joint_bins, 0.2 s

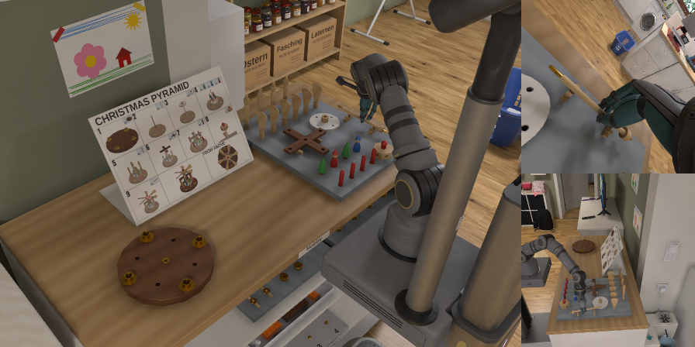R joints 22 50 -23 73 -5 44 57, 475 -372 55, 0 18 -98, 1 -98 -18, 5, tips 12 29 105, 21 46 106, 6 48 105. Torso joints 583. Base. Camera -308 861 971, 56 -54 -63, -69 -72 1

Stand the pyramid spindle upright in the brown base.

125 103 136 148 133 117 118 0 128 128 128 128 128 128 128 128 128 128 128 128 128
